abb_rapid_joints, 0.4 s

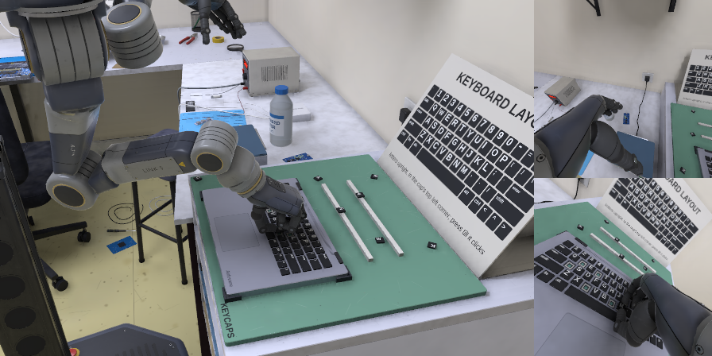R joints 87 -19 -52 120 2 -74 -28, 383 -302 25, 1 0 -100, 98 -22 1, 4, tips 18 33 106, 19 59 108, 6 44 65, -10 42 57, -22 41 52. L joints -62 84 71 127 -54 -94 -20, 451 137 283, 16 -48 -86, -91 -41 6, 96, tips 15 12 123, 21 -106 124, 4 -106 125, -13 -107 122, -28 -104 102. Torso joints 663. Base. Camera 46 -962 607, 36 77 -53, 90 -43 0
T_ROB_R: MoveAbsJ [86.6,-18.7,-51.9,120.1,2.2,-74.3,-27.9], vmax, fine, tool0;
T_ROB_R: g_MoveTo 3.8;
T_ROB_R: Set_thumb [18.1,32.8,106.5];
T_ROB_R: Set_index [18.6,59.1,107.8];
T_ROB_R: Set_middle [6.4,44.3,64.9];
T_ROB_R: Set_ring [-9.6,41.6,57.3];
T_ROB_R: Set_little [-21.7,41.3,52.3];
T_ROB_L: MoveAbsJ [-62.3,83.7,70.6,126.6,-54.3,-94.5,-19.9], vmax, fine, tool0;
T_ROB_L: g_MoveTo 96.0;
T_ROB_L: Set_thumb [15.0,12.0,123.1];
T_ROB_L: Set_index [21.1,-105.6,124.2];
T_ROB_L: Set_middle [4.0,-106.2,125.3];
T_ROB_L: Set_ring [-12.6,-106.9,121.5];
T_ROB_L: Set_little [-28.2,-104.4,102.2];
Set_torso [662.7];
Set_base [0.0,0.0,0.0];

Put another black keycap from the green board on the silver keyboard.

T_ROB_R: MoveAbsJ [86.5,-18.9,-51.7,119.8,2.2,-74.0,-28.0], vmax, fine, tool0;
T_ROB_R: g_MoveTo 5.4;
T_ROB_R: Set_thumb [18.4,30.9,107.1];
T_ROB_R: Set_index [18.3,60.6,108.1];
T_ROB_R: Set_middle [6.4,44.4,64.9];
T_ROB_R: Set_ring [-9.5,42.0,57.3];
T_ROB_R: Set_little [-21.2,40.5,53.0];
Set_base [0.1,0.0,0.0];
